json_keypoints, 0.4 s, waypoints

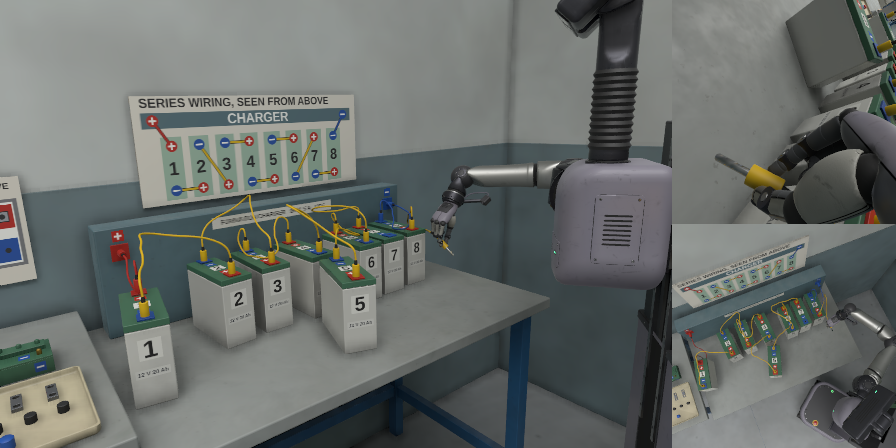R 367 -427 134, 7 -9 -99, 47 88 -4, 4, tips 13 27 104, 13 50 105, 5 37 56, -9 33 50. Base. Camera 244 927 503, 31 -92 -22, -95 -31 -4
{"arm": {"points": [358.6, -416.2, 252.9, 361.7, -437.1, 134.2, 373.0, -416.1, 133.2], "thumb": [13.1, 27.2, 104.1], "index": [13.2, 50.0, 104.8], "middle": [5.2, 37.4, 56.5], "ring": [-8.7, 33.5, 50.4]}, "base": [0.0, 0.0, 0.000]}

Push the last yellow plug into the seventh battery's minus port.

{"arm": {"points": [374.0, -331.7, 288.4, 428.3, -383.5, 194.2, 439.3, -366.8, 193.5], "thumb": [14.7, 41.3, 99.6], "index": [15.8, 36.9, 99.5], "middle": [5.2, 37.4, 54.0], "ring": [-8.7, 34.9, 47.9]}, "base": [-0.4, -0.6, 0.000]}
